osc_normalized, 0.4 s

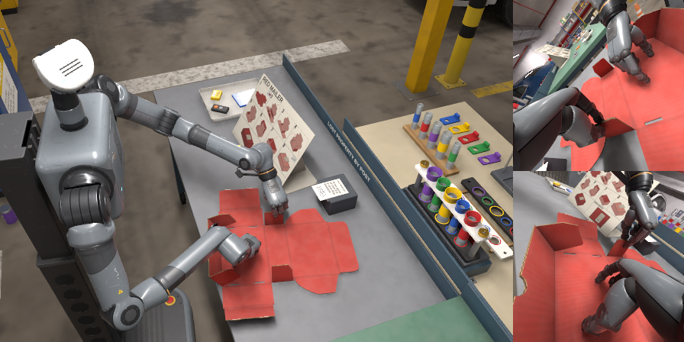R 450 -90 18, -14 11 -98, 71 71 -2, 45, tips 17 4 124, 27 88 125, 6 44 75, -13 40 66. L 592 28 68, 16 -1 -99, -21 98 -4, 0, tips 16 -41 123, 24 -52 124, 6 -44 64, -13 -42 57. Base. Camera 327 -996 1353, 13 69 -71, 98 -19 0

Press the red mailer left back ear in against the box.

[0.000, 0.000, 0.000, 0.000, 0.000, 0.000, -0.03, 0.000, 0.000, 0.000, 0.000, 0.000, 0.000, 0.000, 0.000, 0.000, 0.000, 0.000, 0.000, -0.246, 0.013, 0.060, -0.029, -0.256, -0.001, 0.99, 0.000, 0.000, 0.000, 0.000, 0.000, 0.000, 0.000, 0.000, 0.000, 0.000, 0.000, 0.000, 0.000, 0.000, 0.000]
